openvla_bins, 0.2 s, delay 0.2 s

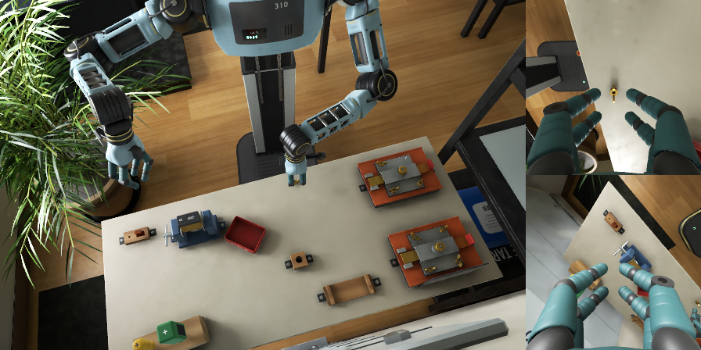R -328 8 922, -2 70 71, 51 -60 61, 14, tips 19 -15 131, 19 15 131, -19 15 131, -19 -15 131. L 107 -1 1188, 8 43 90, 7 90 -44, 33, tips 19 25 131, 19 -25 131, -19 -25 131, -19 25 131. Base. Camera 1138, -7 -43 -90

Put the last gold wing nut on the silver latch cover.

128 128 128 128 128 128 32 128 128 128 128 128 128 128 128 128 128 128 128 128 128 128 128 128 128 75 128 128 128 128 128 128 128 128 128 128 128 128 128 128 128
